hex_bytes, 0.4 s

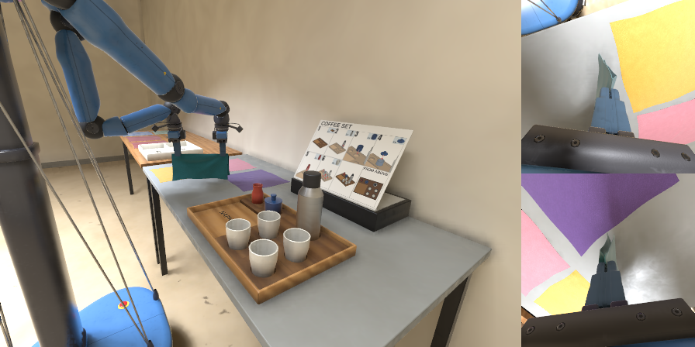R -185 275 1217, -2 99 17, 9 17 -98, 2. L -405 273 1197, -2 98 17, -9 -17 98, 2. Base. Camera 1233, 1 30 96, 100 -2 0

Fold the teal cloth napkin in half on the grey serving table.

8037EA8017F37F87EEFFF800800800800800800FFF800800800
